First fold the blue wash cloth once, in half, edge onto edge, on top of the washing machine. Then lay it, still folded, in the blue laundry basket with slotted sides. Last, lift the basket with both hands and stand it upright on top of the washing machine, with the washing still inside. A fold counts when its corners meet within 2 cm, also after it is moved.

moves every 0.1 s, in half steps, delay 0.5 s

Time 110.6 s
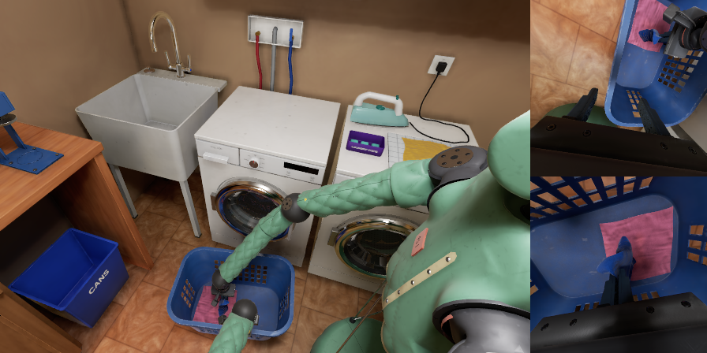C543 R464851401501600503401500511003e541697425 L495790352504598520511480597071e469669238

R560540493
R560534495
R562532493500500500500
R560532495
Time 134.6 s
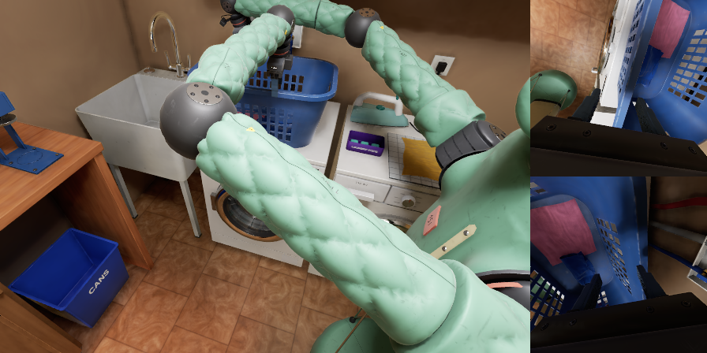C543 R490601563534592520521471593062e588555499 L515600473504598520522479595062e482552339

R461444432507498512500 L488480407
R465446440508498510500 L490482415
R474460455504498508500 L493486436
R483474471502498506500 L496490460e489504475
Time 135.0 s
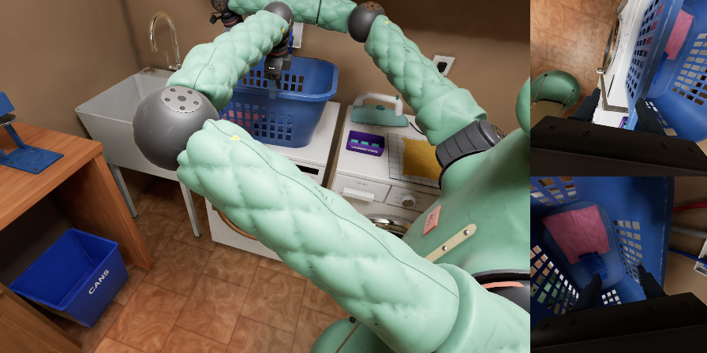C543 R481594545529592527521467592062e590551499 L513596460504598521522479595062e476549329

R495488488 L501494482e496504496
Le500506506
hold
L500496496
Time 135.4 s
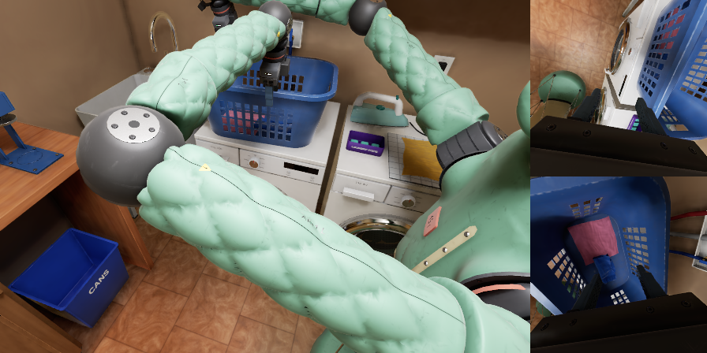C543 R473582531521592532523464590062e588545496 L510592441503598521522479595062e469547312

hold
R500494494
R500494494
R500494492 L500496494
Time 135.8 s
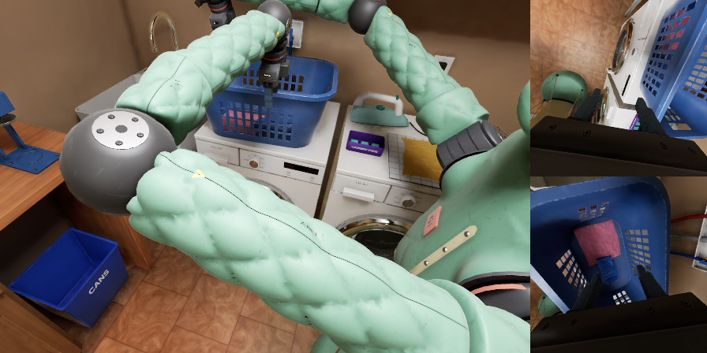C543 R471581529519593532523464590062e587544495 L510592438504598520522479595062e468546307

hold
hold
hold
R502496496 L502498496
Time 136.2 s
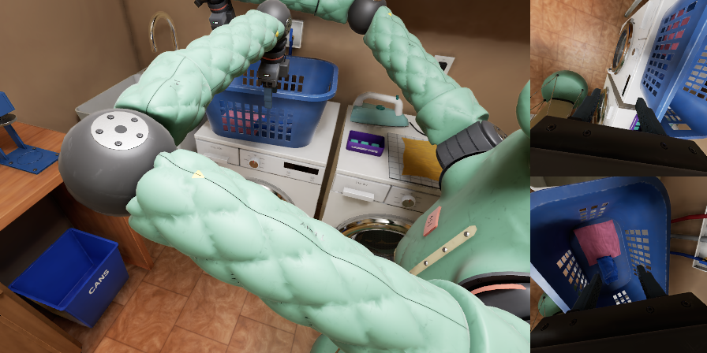C543 R471581528519593532523464590062e587544495 L509592438504598520522479595062e467546307

hold
hold
hold
hold
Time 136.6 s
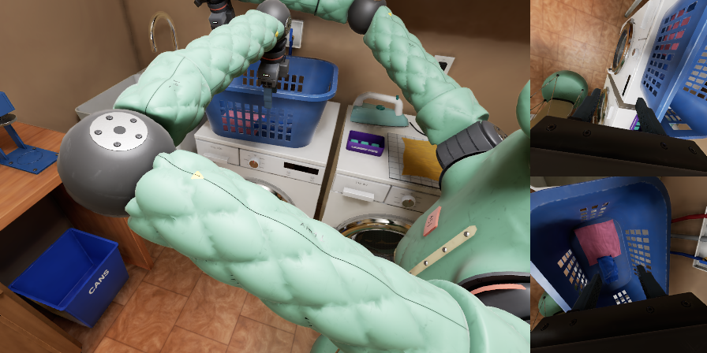C543 R471580528519593532523464590062e587544495 L509592438504598520522479595062e467546306

hold
hold
hold
hold
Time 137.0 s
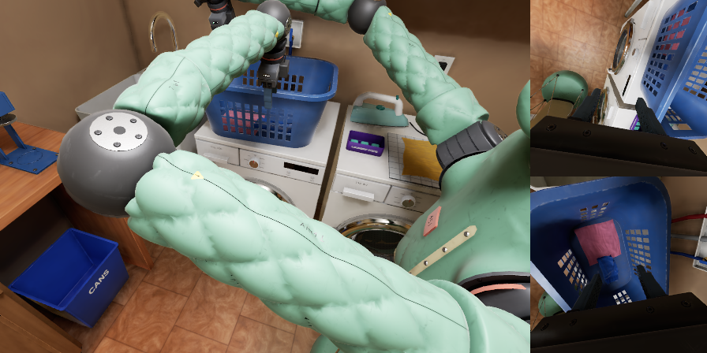C543 R471580528519593532523464590062e587544495 L509592437504598520522479595062e467546306

hold
hold
hold
hold
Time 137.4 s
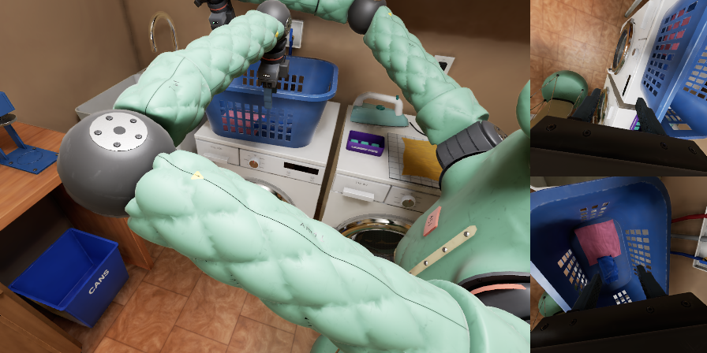C543 R471580528519593532523464590062e587544495 L509592437504598520522479595062e467546306

done
